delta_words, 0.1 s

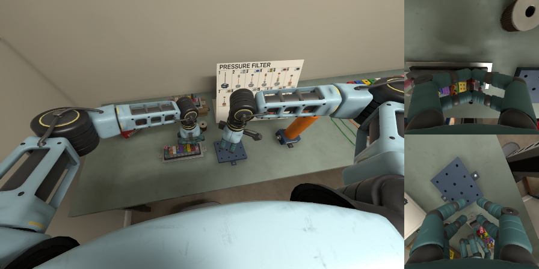R 108 488 255, 0 100 0, -41 0 -91, 17, tips 19 -17 131, 19 16 131, -19 17 131, -19 -17 131. L -52 570 315, 0 100 -1, 98 0 17, 0, tips 19 6 109, 19 -7 109, -19 -6 103, -19 6 103. Base. Head -11 58. Camera 624, 0 85 53, 100 0 0

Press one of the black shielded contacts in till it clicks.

R away 1 tipaway 0 close 1t500500500i500500500m500500500r500500500 L down 2 near 1 tipaway 1 open 1t500499499i500501499m500499504r500501504 B500500500
